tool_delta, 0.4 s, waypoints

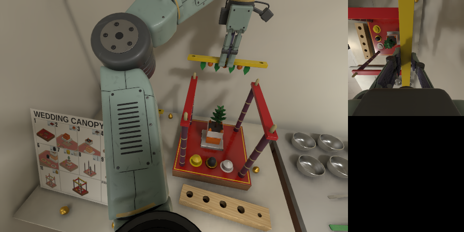R 171 212 485, -1 100 0, 20 0 98, 23. Base. Head -14 44. Camera 1345, 0 70 72, 100 0 0

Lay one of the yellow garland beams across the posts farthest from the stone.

R487495530500499500492 B500500500
